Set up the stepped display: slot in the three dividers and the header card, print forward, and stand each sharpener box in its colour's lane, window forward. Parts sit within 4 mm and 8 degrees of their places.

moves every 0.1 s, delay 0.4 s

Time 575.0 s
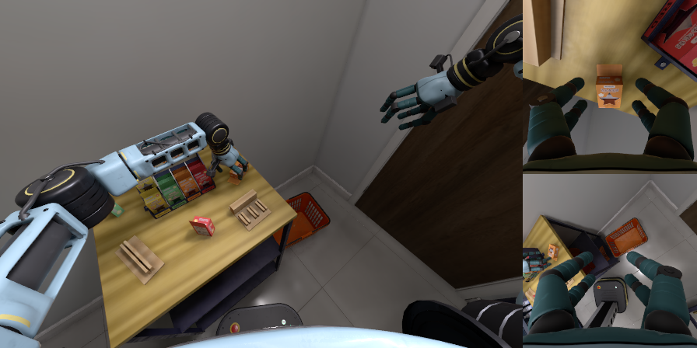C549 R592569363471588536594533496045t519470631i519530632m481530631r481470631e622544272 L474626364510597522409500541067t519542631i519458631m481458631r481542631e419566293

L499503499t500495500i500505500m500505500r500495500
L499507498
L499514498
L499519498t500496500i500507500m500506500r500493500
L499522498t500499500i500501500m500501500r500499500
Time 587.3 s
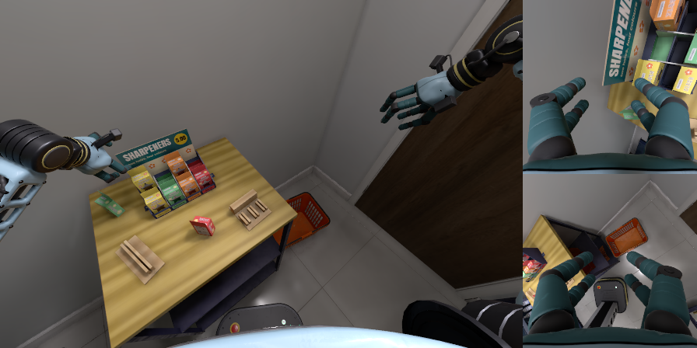C549 R592569364471588536594533496045t519470631i519530632m481530631r481470631e622544272 L394591341480578559551560438065t519541631i519460631m481460631r481540631e379575240

L473522484489537505500
L476524485490537504500
L480526488492534503500
L485524490493530502500
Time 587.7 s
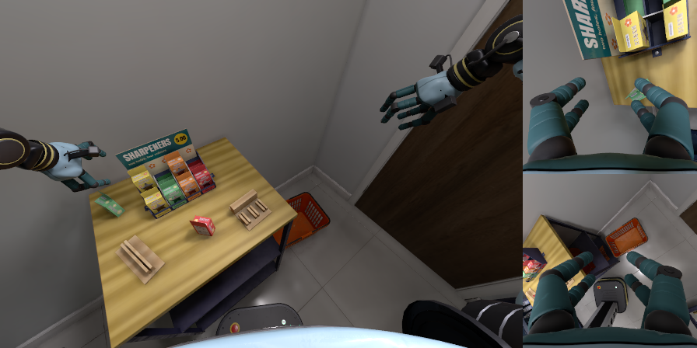C549 R592569364471588536594533496045t519470631i519530632m481530631r481470631e622544272 L385595336493586550521551417065t519541631i519460631m481460631r481540631e376568235

L490521493495522501500
L495515495497516501500
L498509497
hold
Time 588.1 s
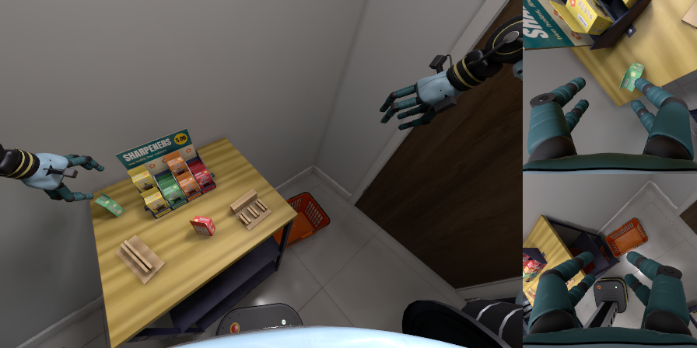C549 R592569364471588536594533496045t519470631i519530632m481530631r481470631e622544272 L377602331507591540483541410065t519541631i519460631m481460631r481540631e376567234

L500501498
hold
hold
hold
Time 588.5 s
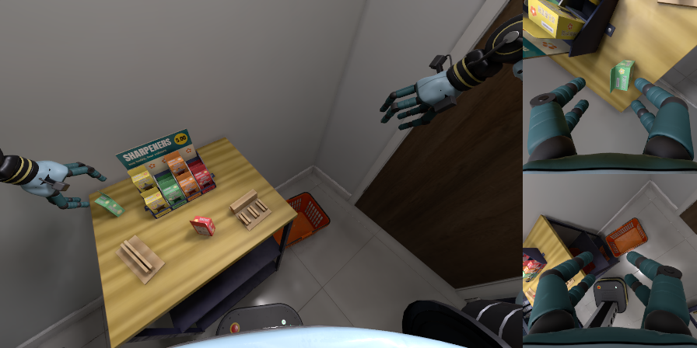C549 R592569364471588536594533496045t519470631i519530632m481530631r481470631e623544272 L375609329515593533463536415065t519541631i519460631m481460631r481540631e377569236

L501504499t500495500i500505500m500504500r500495500
L501509498
L501519498t500495500i500505500m500505500r500495500
L501526498t500495500i500505500m500505500r500495500
L501529498t500495500i500505500m500505500r500495500
L501528498t500495500i500505500m500505500r500495500
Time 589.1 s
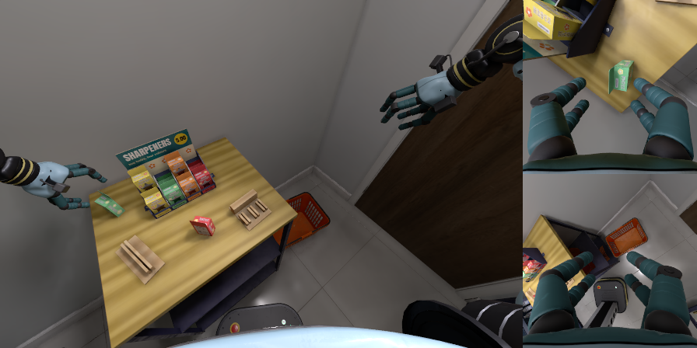C549 R592569364471588536594533496045t519470631i519530632m481530631r481470631e622544272 L375609329515593533463536415060t519538631i519461631m481461631r481539631e377569236

L500520498t500495500i500505500m500505500r500495500
L500514498t500495500i500505500m500506500r500495500
Lt500495500i500505500m500506500r500495500
Lt500495500i500505500m500506500r500495500
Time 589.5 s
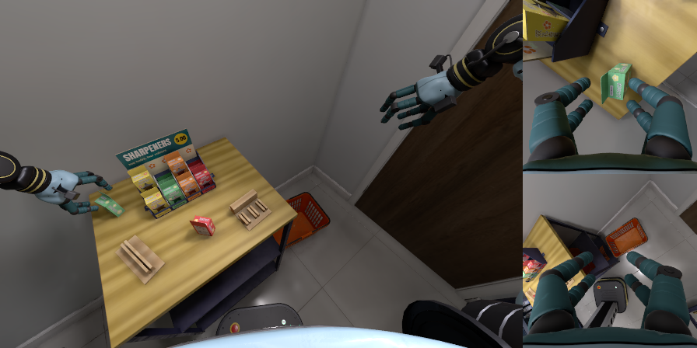C549 R592569364471588536594533496045t519470631i519530632m481530631r481470631e622544272 L375619329515593533463536415047t519531631i519468631m481468632r481532631e378572235

Lt500495500i500505500m500506500r500494500
Lt500495500i500505500m500506500r500494500
Lt500495500i500505500m500506500r500494500
Lt500499500i500501500m500502500r500499500
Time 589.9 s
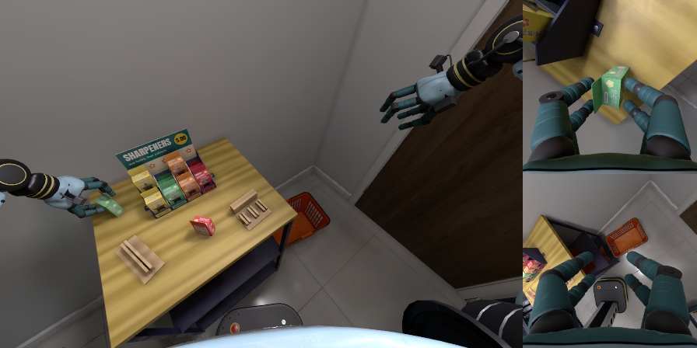C549 R592569364471588536594533496045t519470631i519530632m481530631r481470631e622544272 L375622329515593533463536415035t519525631i519473631m481474632r481527631e378573235

Lt500498499i500504498m500505498r500496498
hold
Li500504499
hold
L501499499
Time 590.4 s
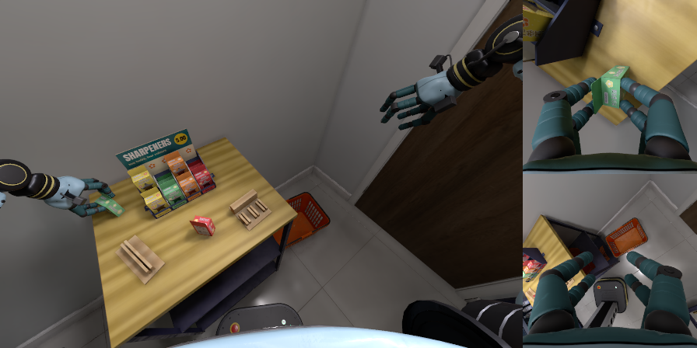C549 R592569364471588536594533496045t519470631i519530632m481530631r481470631e622544272 L375622329515593533463536415029t519522631i519476632m481478632r481523632e378573235

hold
hold
L501497499
L501494499
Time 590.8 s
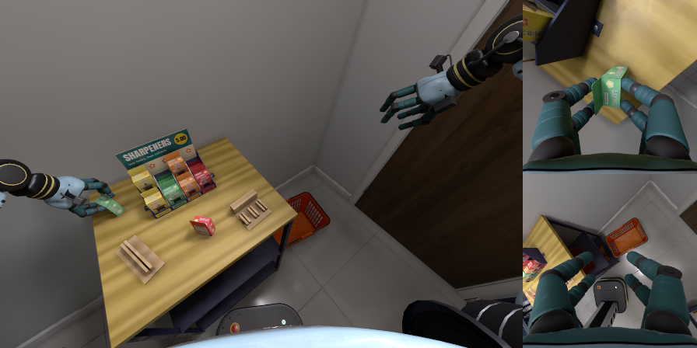C549 R592569364471588536594533496045t519470631i519530632m481530631r481470631e622544272 L375622329515593533463536415028t519522631i519477631m481479631r481523631e378573235

L500487499
L500479499
L500468499
L500458498
L501448498
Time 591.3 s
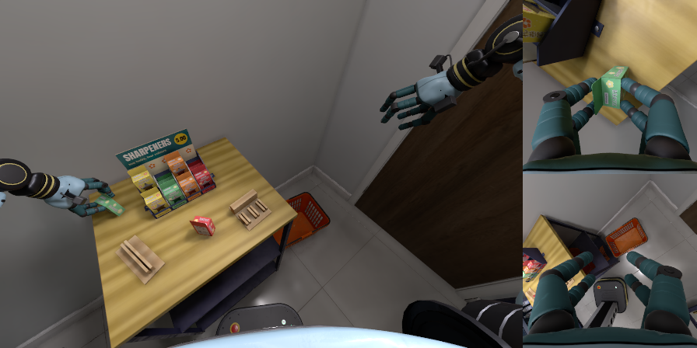C549 R592569364471588536594533496045t519470631i519530632m481530631r481470631e622544272 L375621329515593533463536414028t519522631i519477631m481479631r481523631e378573235

L503441498
L508435499
L514432500
L524432502500499500500
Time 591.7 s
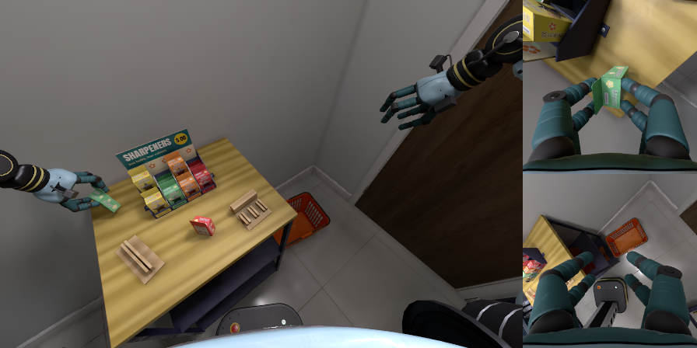C549 R592569364471588536594533496045t519470631i519530632m481530631r481470631e623544272 L375613329514593533463536415028t519522631i519477631m481479631r481523631e377570235

L534434505500497500500
L545440509499493500500e508495540
L554446513498487500500e509486543
L560456518498479500500e512479547
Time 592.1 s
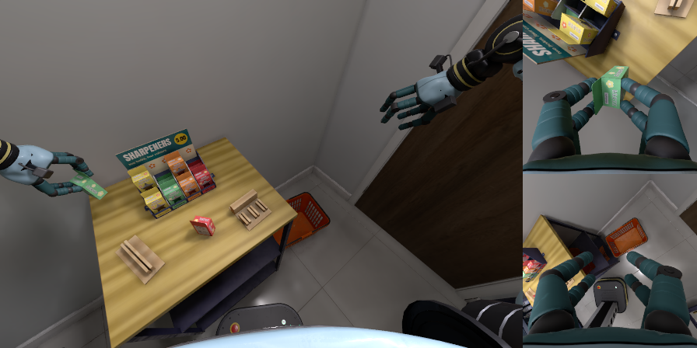C549 R592569364471588536594533496045t519470631i519530632m481530631r481470631e623544272 L377593329514593533463536415028t519522631i519477631m481479631r481523631e376565238

L563467523499472501500e515477547
L560484528500467501500e518479545
L554501531501466501500e519482540
L543520530502466500500e518492532
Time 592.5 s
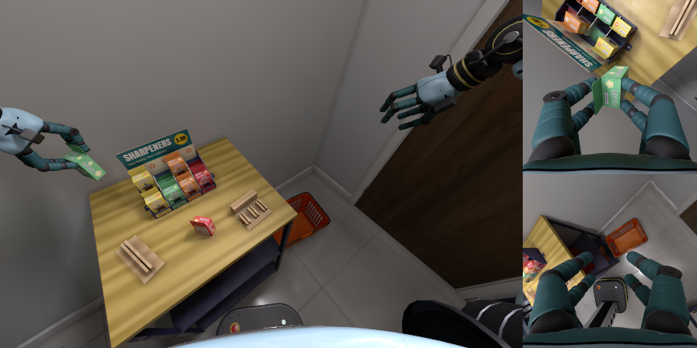C549 R592570364471589536594533496045t519470631i519530632m481530631r481470631e623544272 L392571333511594533471535411028t519522631i519477631m481479631r481523631e379561254

L531535526502468500500
L519544519503472500500
L511546513503476500500
L505543507504479500500
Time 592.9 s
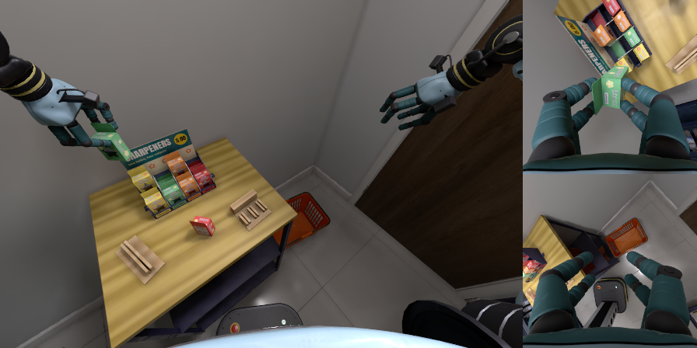C549 R592570364471588536594533496045t519470631i519530632m481530631r481470631e622544272 L409566341499594533500533406028t519522631i519477631m481479631r481523631e383556265

L502537504504482500500
L501533501503485500500
L501529501503487500500
L500525500503489500500
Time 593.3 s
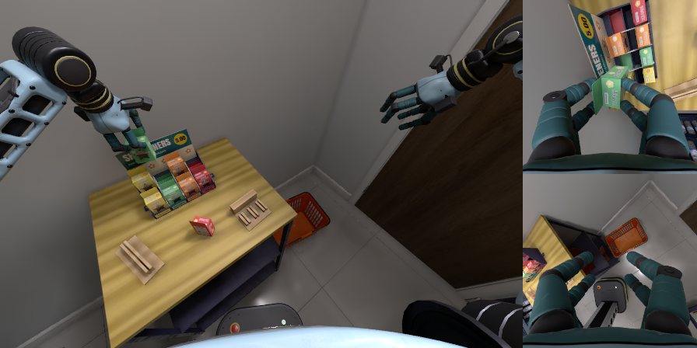C549 R592570364471588536594533496045t519470631i519530632m481530631r481470631e622544272 L417578348486594532530535411028t519522631i519477631m481479631r481523631e387558271

L500521500503490500500
L500515499502493500500
L500510499501495500500
hold
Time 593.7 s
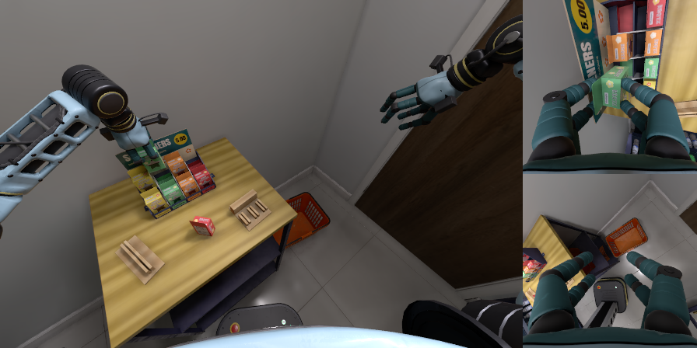C549 R592570364471588536594533496045t519470631i519530632m481530631r481470631e622544272 L418591350480592532548538421028t519522631i519477631m481479631r481523631e389564271

hold
hold
hold
hold
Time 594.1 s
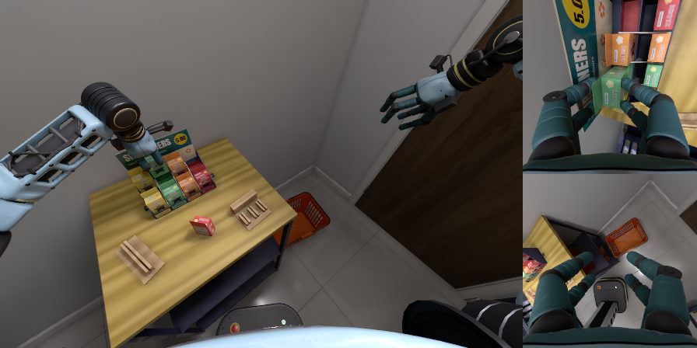C549 R592570364471588536594533496045t519470631i519530632m481530631r481470631e622544272 L418596350477592532554540426028t519522631i519477631m481479631r481523631e389566271

hold
hold
L498500499
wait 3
L500500498
L500501498501501500500
L500505497502502501500
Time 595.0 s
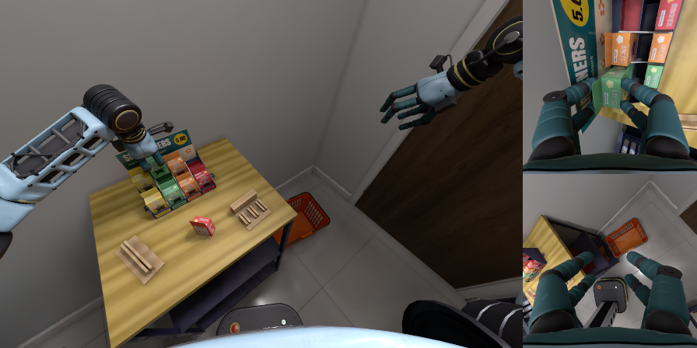C549 R592570364471588536594533496045t519470631i519530632m481530631r481470631e622544272 L418596350477592532554540426028t519522631i519477631m481479631r481523631e389566271

L500509497502503501500
L500514497
L500518498
L500519499
L499517499
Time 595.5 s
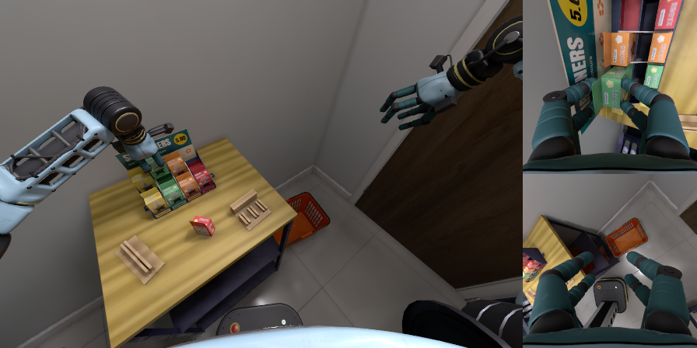C549 R592570364471588536594533496045t519470631i519530632m481530631r481470631e622544272 L418597350476591534553541426028t519522631i519477631m481479631r481523631e388566270

L499515499
L499512499
L499509499
L499506499
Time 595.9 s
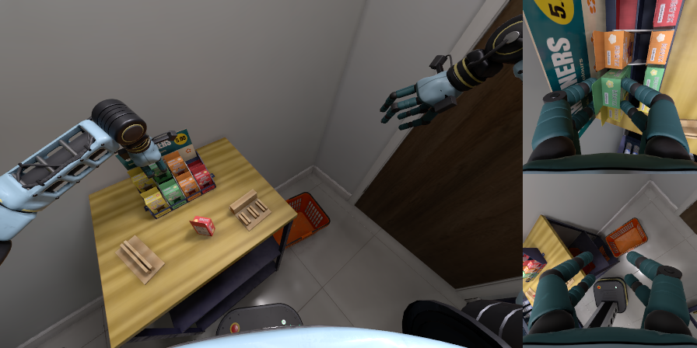C549 R592570364471588536594533496045t519470631i519530632m481530631r481470631e622544272 L418604350477591534552542425028t519522631i519477631m481479631r481523631e388569269

hold
hold
L500500499
hold
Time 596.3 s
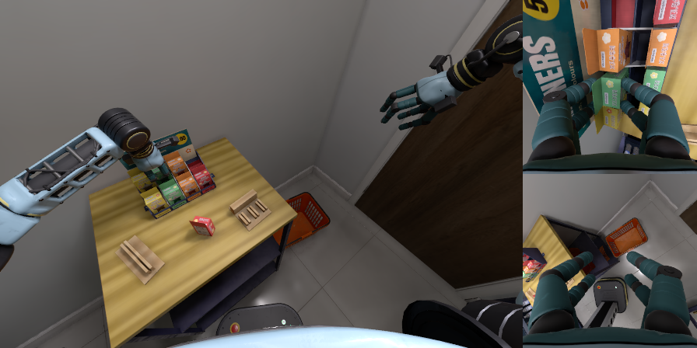C549 R592570364471588536594533496045t519470631i519530632m481530631r481470631e622544272 L418607350477591534552542425028t519522631i519477631m481479631r481523631e388570268

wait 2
Lm500502500r500497500
Lt500499500i500501500m500501500r500499500
Lt500501500i500499500m500499500r500501500
Lt500503500i500497500m500497500r500503500
Lt500505500i500495500m500495500r500505500
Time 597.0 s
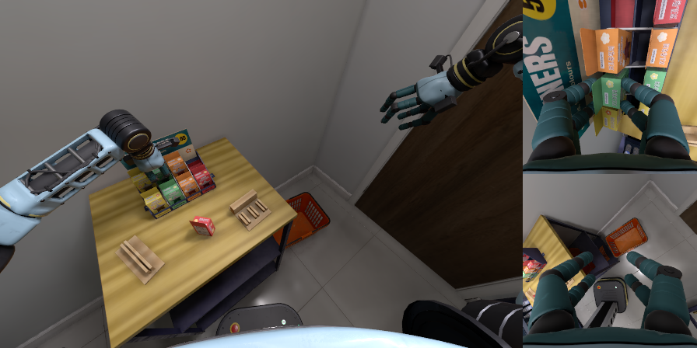C549 R592570364471588536594533496045t519470631i519530632m481530631r481470631e622544272 L418608350477591534552542425028t519522631i519477631m481479631r481523631e388570268

Lt500507500i500493500m500492500r500506500
Li500495500
hold
hold
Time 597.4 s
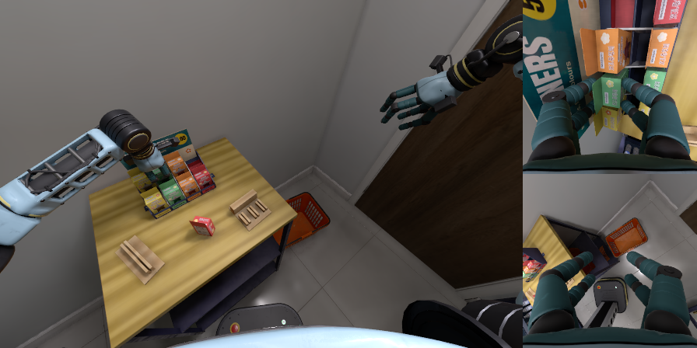C549 R592570364471588536594533496045t519470631i519530632m481530631r481470631e622544272 L418608350477591534552542425032t519524631i519475631m481477631r481525631e388570268

hold
hold
L500497499
L500494498
L501488497e499493502
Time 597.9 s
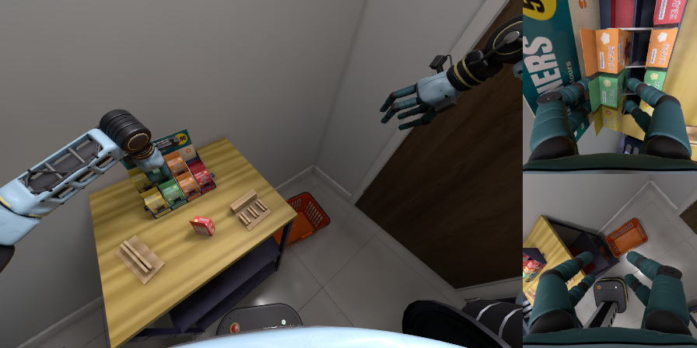C549 R592570364471588536594533496045t519470631i519530632m481530631r481470631e622544272 L418608350477591534552542425044t519530631i519470631m481470631r481530631e388570268

L503481495
L505472493499501500500
L510464489497503500500
L517459484492507500500
L526459477486511500500e509479519
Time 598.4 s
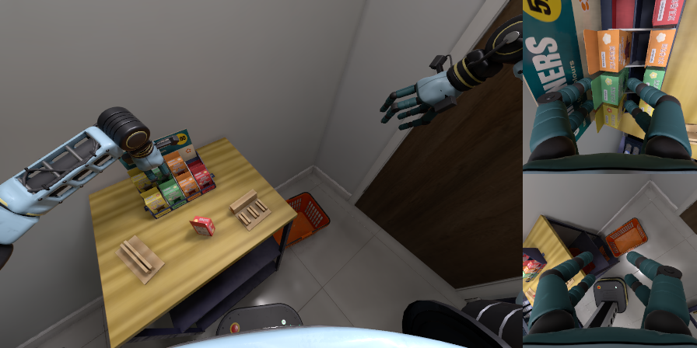C549 R592570364471588536594533496045t519470631i519530632m481530631r481470631e622544272 L418605349477591535552542425044t519530631i519470631m481470631r481530631e388569268

L537467467479517500500e512474522
L547479459473521499500e515470524
L553494453470525498500e515469522
L554509450468527496500e514470519
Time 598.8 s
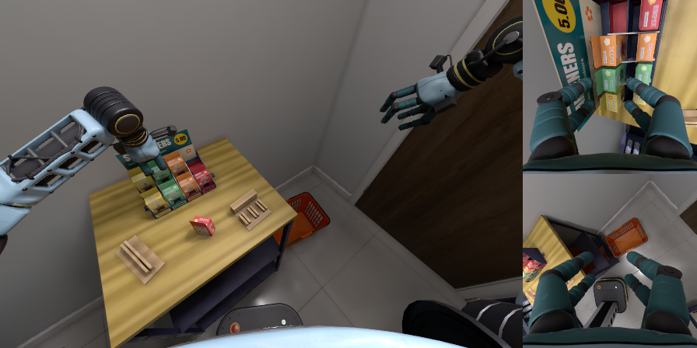C549 R592570364471588536594533496045t519470631i519530632m481530631r481470631e622544272 L423593345479593530547536420044t519530631i519470631m481469631r481530631e389564272

L551524450468527494500e514474517
Re499499502 L546535452469526491500e515480515
L538543459471524490500e514492514
L529544467474521489500e514506512
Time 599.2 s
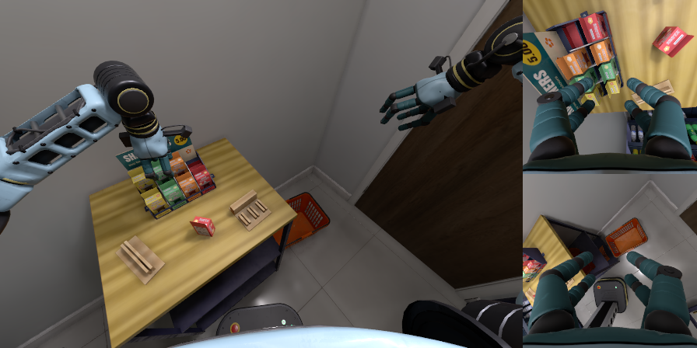C549 R592570364471588536594533496045t519470631i519530632m481530631r481470631e622544272 L437589333484598509528513405044t519530631i519470631m481469631r481530631e392557277

L518538477480516491500e511513509
L510529486486511493500
L505518492493506496500
hold
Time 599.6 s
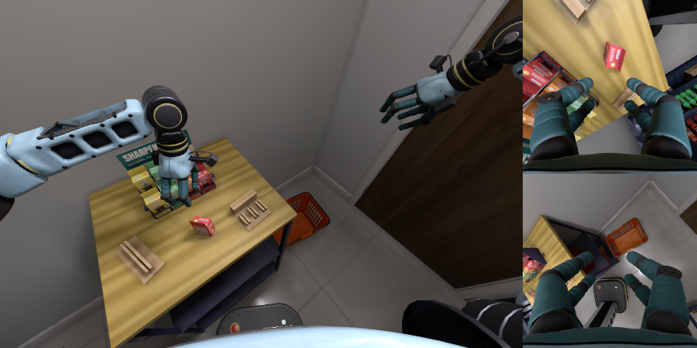C549 R592570364471588536594533496045t519470631i519530632m481530631r481470631e622544272 L453601317491597476495476403044t519530631i519470631m481469631r481530631e397550283

hold
hold
hold
L499504499
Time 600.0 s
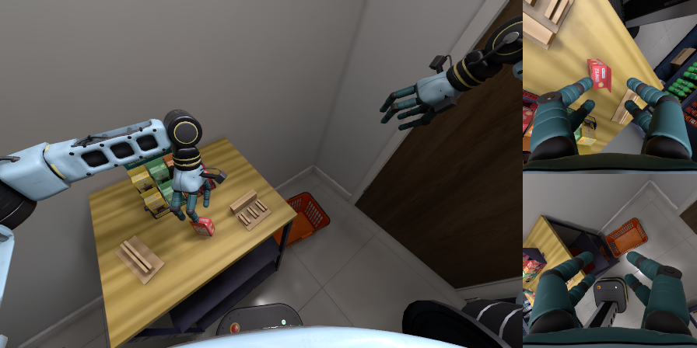C549 R592570364471588536594533496045t519470631i519530632m481530631r481470631e622544272 L457609313494593465484464408044t519530631i519470631m481469631r481530631e400554285

L499510499
L499519499
L499526498
L499529498
L499527498
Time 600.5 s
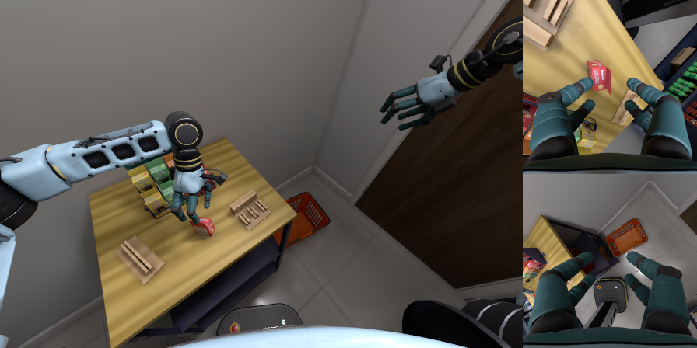C549 R592570364471588536594533496045t519470631i519530632m481530631r481470631e622544272 L457609313494594465484465408044t519530631i519470631m481469631r481530631e400554285

L499521499
L499513499
L499507499
hold
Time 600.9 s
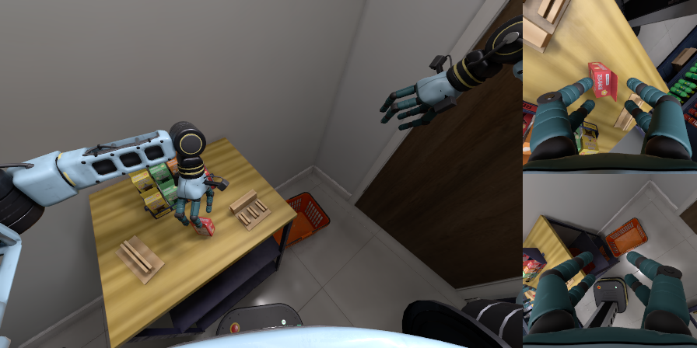C549 R592570364471588536594533496045t519470631i519530632m481530631r481470631e622544272 L457616313494593465484464408044t519530631i519470631m481469631r481530631e400557285

hold
hold
Lt500495500i500505500m500505500r500495500
hold
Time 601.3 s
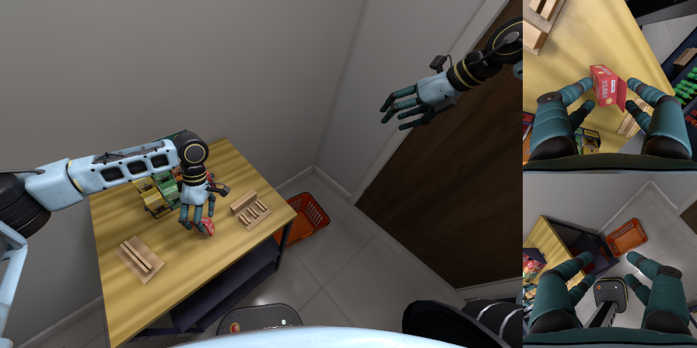C549 R592570364471588536594533496045t519470631i519530632m481530631r481470631e622544272 L457622313494593465484464408044t519530631i519470631m481469631r481530631e400560285

Lt500495500i500505500m500505500r500495500
Lt500495500i500505500m500506500r500495500
Lt500495500i500505500m500506500r500495500
Lt500495500i500505500m500506500r500495500
Lt500500499i500501500m500501500r500498500
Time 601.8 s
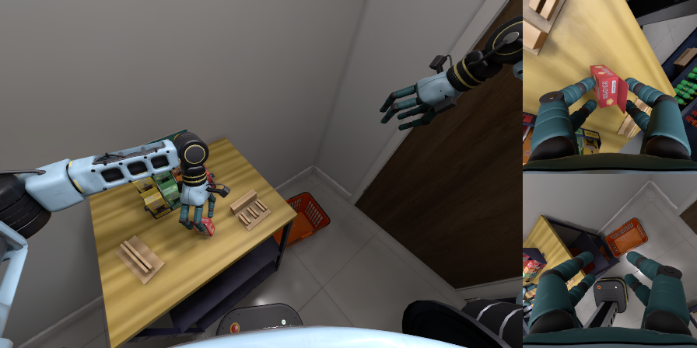C549 R592570364471588536594533496045t519470631i519530632m481530631r481470631e622544272 L457622313494594465484465408035t519525631i519474631m481474631r481526631e400560285

Lt500498499i500504499m500504499r500496499
L499499499
L499497499500501499500
L499493499500502499500r500497499
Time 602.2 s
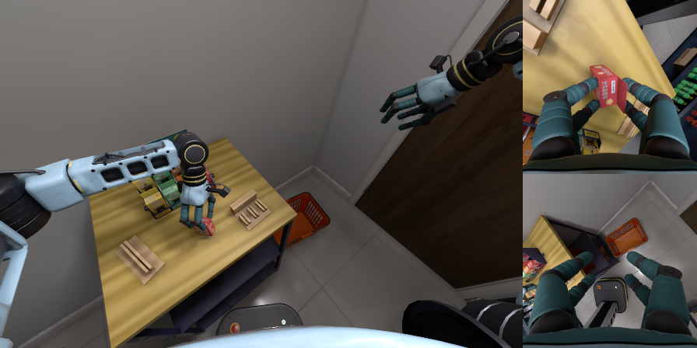C549 R592570364471588536594533496045t519470631i519530632m481530631r481470631e622544272 L457622313494594465484465408029t519522631i519477631m481477632r481523631e400560285

L499485500501506498500
L499477503503512497500
L499469507504520495500
L498464512506527494500
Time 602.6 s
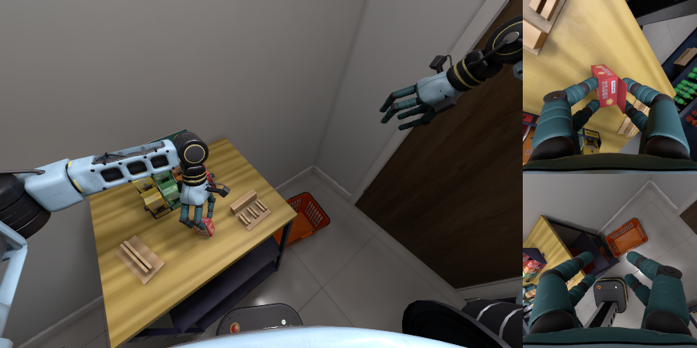C549 R592570364471588536594533496045t519470631i519530632m481530631r481470631e622544272 L457622313494594465483465408028t519522631i519477631m481478632r481522631e400560284

L498462518507533494500e503481504
L497462524508537494500e506479506
L496464528507539495500e507480506
L495466531507540496500e508483506
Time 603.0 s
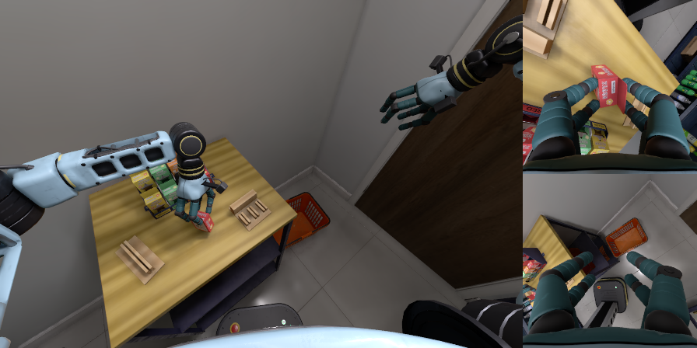C549 R592570364471588536594533496045t519470631i519530632m481530631r481470631e622544272 L456615314493595469469469410028t519522631i519477631m481478632r481522631e400557284

L493469533507540497500e509484506
L493471535507540498500
L491472536507540500500
L490473537506541501500
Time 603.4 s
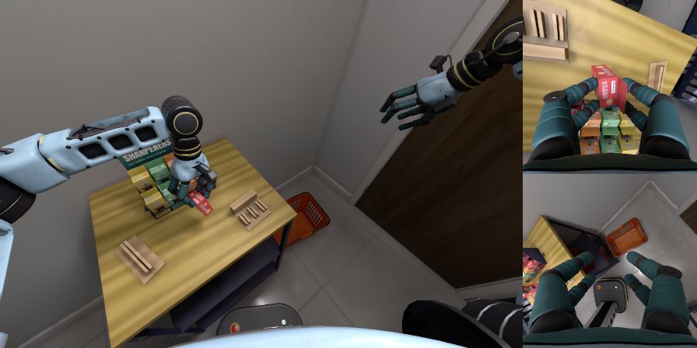C549 R592570364471588536594533496045t519470631i519530632m481530631r481470631e622544272 L455602323489598481433479429028t519522631i519477631m481478632r481522631e401551286

L489476537506541502500
L487477538505541504500
L486480538505540505500
L484483539505540507500e508487503
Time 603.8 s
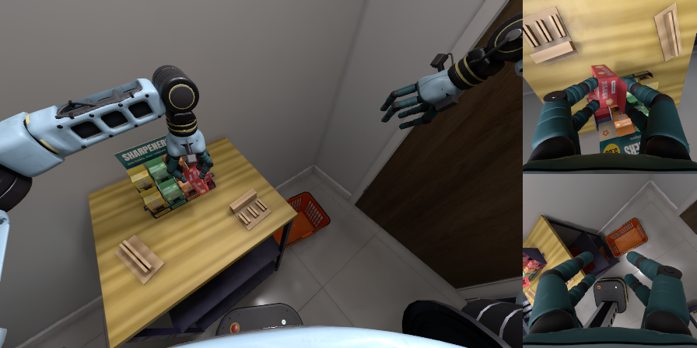C549 R592569364471588536594533496045t519470631i519530632m481530631r481470631e622544272 L453592335485599494408484464028t519522631i519477631m481478632r481522631e403545287

L483489539505540508500
L482496537505540509500
L482505533505538510500
L483513528504535510500
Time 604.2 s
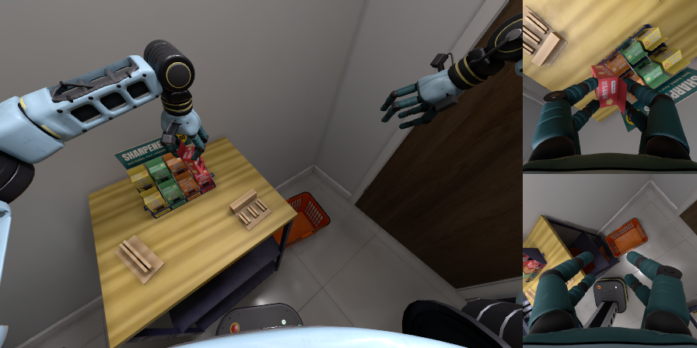C549 R592569364471588536594533496045t519470631i519530632m481530631r481470631e622544272 L448584350482598509403481514028t519522631i519477631m481478632r481522631e407541289

L486520520504530509500
L490524513503526509500
L493525507502521507500
L496524503502517506500
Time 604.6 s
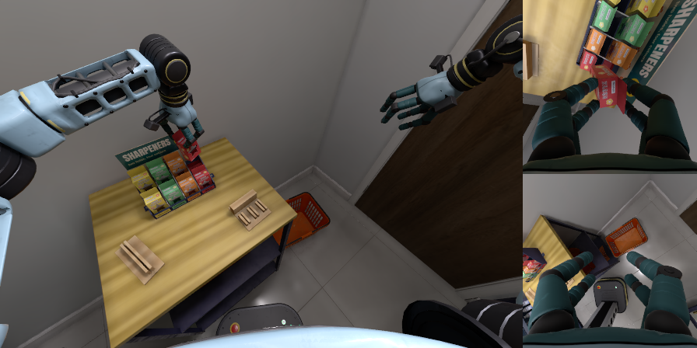C549 R592570363471588536594533496045t519470631i519530632m481530631r481470631e622544272 L444584361479596520417471548028t519522631i519477631m481478632r481522631e408540289

L497519501501512504500
L498514500501508503500
hold
hold
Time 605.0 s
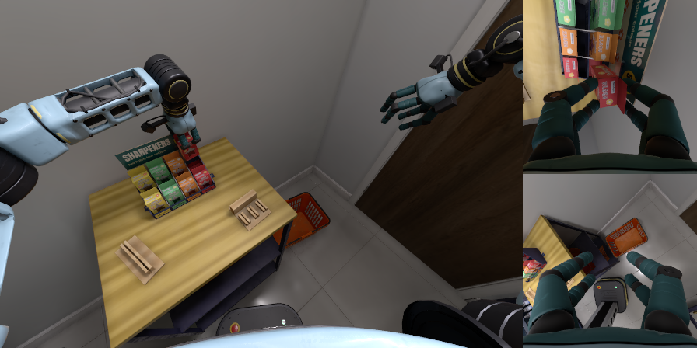C549 R592570363471588536594533496045t519470631i519530632m481530631r481470631e622544272 L440593366477593530439462570028t519522631i519477631m481478632r481522631e406544289

hold
hold
L500500498
L500502498501501500500
